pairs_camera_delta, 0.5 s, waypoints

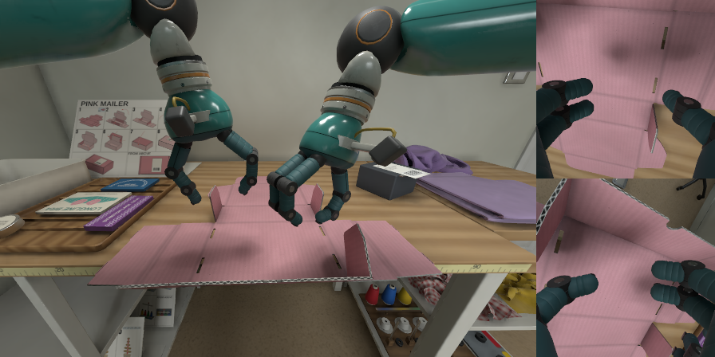R 52 61 257, -29 94 17, -81 -15 -56, 46, tips 0 -33 132, 12 30 130, -12 30 131. L -76 20 291, 17 90 40, -98 18 2, 65, tips 0 45 144, 12 -37 138, -12 -38 139. Base. Head 0 22. Camera 242, 0 -93 -37

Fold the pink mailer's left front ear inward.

R: position x=-11 y=+44 z=+55 rotation rx=+9.9 ry=+13.4 rz=-13.1 grip=+1 thumb thumb_x=+0 thumb_y=+1 thumb_z=-2 index index_x=+0 index_y=+0 index_z=+0 middle middle_x=+0 middle_y=+0 middle_z=+0 | L: position x=-47 y=+40 z=-101 rotation rx=+2.2 ry=+2.7 rz=-26.8 grip=-14 thumb thumb_x=+0 thumb_y=-12 thumb_z=-8 index index_x=+0 index_y=+5 index_z=-2 middle middle_x=+0 middle_y=+5 middle_z=-2 | head pan=+0.1 tilt=+0.0
